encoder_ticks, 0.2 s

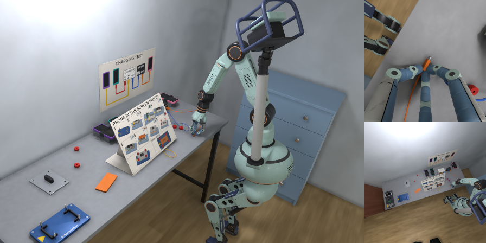R joints -3 19 134 36 17 -37, 329 65 16, 4 19 -98, 99 9 6, 3, tips 0 -15 146, 9 5 146, -2 2 147. Torso joints 229. Base. Camera -390 1551 1072, 41 -75 -51, -84 -54 11
2015,2268,3568,2459,2247,1624,3,0,-15,146,9,5,146,-2,2,147,229,0,0,2048

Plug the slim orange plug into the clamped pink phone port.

2014,2271,3567,2468,2244,1616,0,0,-8,144,3,2,142,5,-3,141,229,0,0,2048
